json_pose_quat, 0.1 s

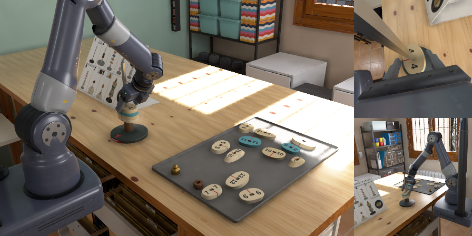R 426 171 123, -6 64 -77, 100 10 0, 71. Base. Camera -228 -888 647, 58 69 -43, 76 -65 -3
{"arm": {"position": [0.426, 0.171, 0.123], "rotation": [0.252, -0.632, -0.696, -0.229], "gripper": 0.071}, "base": [0.000, 0.000, 0.000]}

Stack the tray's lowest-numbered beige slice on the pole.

{"arm": {"position": [0.427, 0.162, 0.133], "rotation": [0.251, -0.632, -0.696, -0.230]}}
